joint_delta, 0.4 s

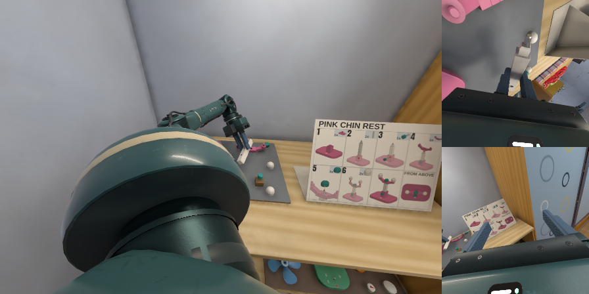R joints 16 40 18 144 -117 65 11, 429 -226 381, 86 51 -7, 51 -86 -3, 110. L joints 14 73 -5 53 -69 99 -1, 371 577 101, 20 -63 -75, 43 -63 64, 21. Torso joints 343. Base. Head 68 36. Camera 62 81 526, 30 75 -59, 93 -37 0

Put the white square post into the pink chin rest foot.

R500500500500499500501500 L197470829577561420284480 B500500500
